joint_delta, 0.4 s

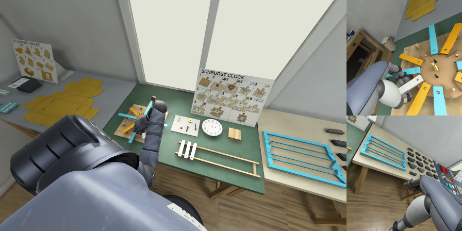R joints -34 47 50 125 64 -78 0, 351 -481 242, 0 0 -100, 100 0 0, 96, tips 15 -12 123, 21 106 124, 4 106 125, -13 107 122, -28 104 102. L joints 7 -4 29 100 -48 -115 98, 314 446 41, -4 3 -100, 79 -61 -5, 23, tips 15 -28 124, 24 -67 126, 7 -66 125, -10 -41 60, -22 -39 55. Torso joints 789. Base. Head 39 52. Camera 109 47 704, 48 39 -78, 63 -78 0

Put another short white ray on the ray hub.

Rt500500500i500500500m500500500r500500500l500500500 L498501498505500499495499t500500500i500502500m500501500r500501505l501501504 B500500500
